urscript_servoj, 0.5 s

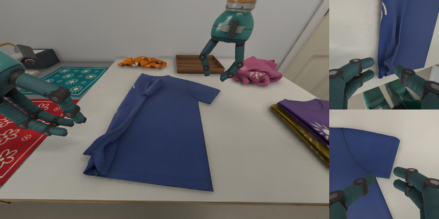R joints 89 47 -86 79 -85 74 -19, 535 -158 891, 1 4 -100, -38 -93 -4, 30, tips 0 -24 146, 12 23 147, -12 23 147. L joints 47 78 -54 125 -85 54 -42, 342 181 884, 2 -52 -85, -3 -85 52, 31, tips 0 24 146, 12 -24 146, -12 -24 147. Torso joints 486. Base. Head 0 42. Camera 192 0 1049, 74 0 -67, 0 -100 0
servoj([1.5527, 0.8211, -1.5004, 1.3749, -1.4807, 1.2839, -0.3273]) # right
rq_move(195) # right
set_thumb([0.000, -0.024, 0.146]) # right
set_index([0.012, 0.023, 0.147]) # right
set_middle([-0.012, 0.023, 0.147]) # right
servoj([0.8155, 1.3625, -0.9409, 2.1730, -1.4822, 0.9463, -0.7378]) # left
rq_move(193) # left
set_thumb([0.000, 0.024, 0.146]) # left
set_index([0.012, -0.024, 0.146]) # left
set_middle([-0.012, -0.024, 0.147]) # left
set_torso([0.486])
set_base([0.000, 0.000, 0.0000])
set_head([-0.0017, 0.7326])

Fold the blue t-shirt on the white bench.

servoj([1.5514, 0.7461, -1.5114, 1.1873, -1.4683, 1.3190, -0.3060]) # right
rq_move(196) # right
servoj([0.7185, 1.4140, -0.9306, 2.1986, -1.4289, 0.8624, -0.8187]) # left
rq_move(195) # left
set_thumb([0.000, 0.025, 0.146]) # left
set_index([0.012, -0.023, 0.146]) # left
set_middle([-0.012, -0.023, 0.147]) # left
set_head([-0.0038, 0.7338])
